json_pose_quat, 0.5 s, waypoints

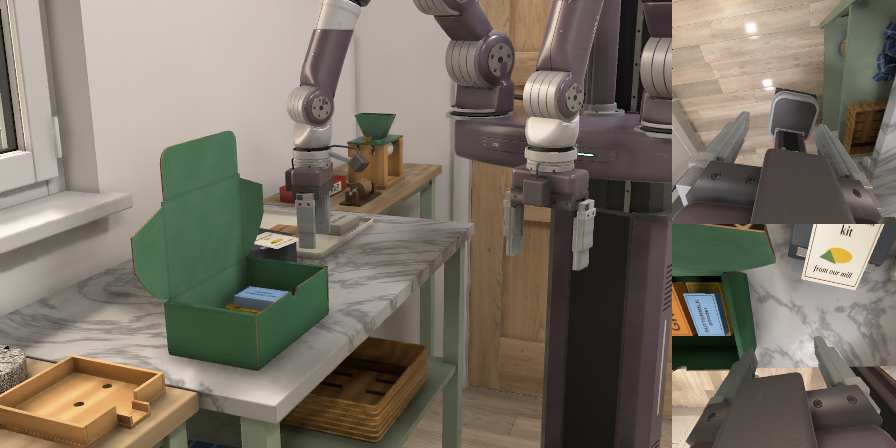R 429 -282 118, 0 0 -100, -88 -47 0, 82. L 389 141 154, 0 0 -100, 0 -100 0, 94. Base. Camera 1400 679 503, -70 -66 -26, -68 73 -2
{"right": {"position": [0.429, -0.282, 0.118], "rotation": [0.001, -0.858, 0.514, 0.001], "gripper": 0.082}, "left": {"position": [0.389, 0.141, 0.154], "rotation": [0.000, 1.000, 0.000, -0.002], "gripper": 0.094}, "base": [0.000, 0.000, 0.000]}

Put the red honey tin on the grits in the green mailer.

{"right": {"position": [0.288, -0.399, 0.108], "rotation": [0.002, -0.948, 0.318, 0.005]}, "left": {"position": [0.389, 0.140, 0.154], "rotation": [0.000, 1.000, 0.000, -0.001]}}
